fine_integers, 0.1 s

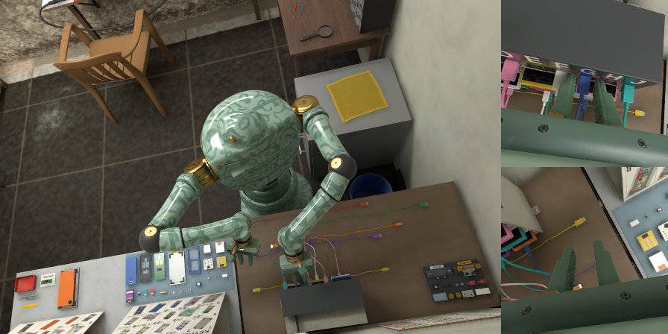R 438 -256 215, 37 -29 -88, -61 -79 0, 25. L 601 -117 197, 59 -23 -77, -36 -93 0, 24. Base. Camera 727 -106 1577, -41 3 -91, 48 86 -18
43829,-25581,21469,27488,-9353,6877,2481,60122,-11691,19731,27911,-5262,10071,2381,0,0,0

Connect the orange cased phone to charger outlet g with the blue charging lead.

44158,-25734,21667,27392,-9529,6915,2481,59854,-11601,20217,27933,-5302,10127,2881,0,0,0
